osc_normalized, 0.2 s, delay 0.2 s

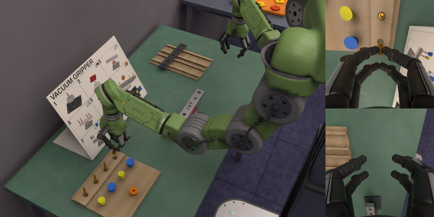R 347 -469 149, 0 0 -100, -100 4 0, 47, tips 18 -32 146, 18 31 146, -18 31 146, -18 -32 146. L 585 170 79, 0 1 -100, 100 -4 0, 3, tips 18 11 146, 18 -9 146, -18 -6 146, -18 6 146. Base. Camera 70 877 1130, 30 -64 -71, -91 -42 0

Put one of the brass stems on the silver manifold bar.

[0.000, 0.000, 0.000, 0.000, 0.000, 0.000, 0.25, 0.000, 0.000, 0.000, 0.000, 0.000, 0.000, 0.000, 0.000, 0.000, 0.000, 0.000, 0.000, 0.000, 0.000, 0.000, 0.000, 0.000, 0.000, 1.00, 0.000, 0.000, 0.000, 0.000, 0.000, -0.006, 0.000, 0.000, 0.000, 0.000, 0.000, 0.000, 0.000, 0.000, 0.000]
